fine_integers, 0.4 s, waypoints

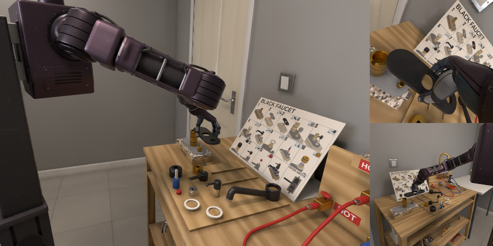R 535 -137 140, -1 0 -100, 92 -39 -1, 58, tips 13 5 105, 18 76 105, 3 76 105, -11 76 102, -23 72 91. Base. Camera -127 -720 474, 64 70 -31, 74 -67 3
53536,-13736,13958,-26170,-17324,126,5835,1322,495,10476,1759,7583,10527,303,7597,10501,-1077,7584,10203,-2330,7174,9147,0,0,0

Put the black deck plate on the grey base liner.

56094,-4927,15243,-25835,-17815,170,4387,1221,3395,9976,1738,5962,10444,324,6697,10410,-977,7084,10203,-2330,7178,9144,1,4,0
